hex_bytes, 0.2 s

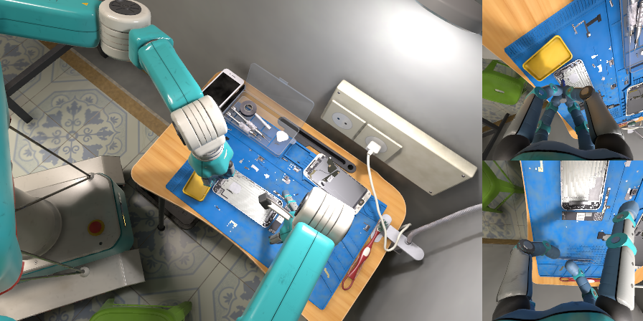R 142 704 105, 0 100 0, 99 0 16, 16, tips 0 -15 111, 93 0 111, 0 14 111, -95 0 110. L -20 691 239, 11 99 -4, 33 0 94, 3, tips 0 8 123, 8 0 123, 0 -8 123, -9 0 123. Base. Camera 785, 4 93 36, 100 -5 0

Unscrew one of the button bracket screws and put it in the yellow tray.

800800800800800800DFE8008008008008008008008008008008008007FE8097BF7FF80988EFFF80080080081980081F8007E181F7E67FA813800800800
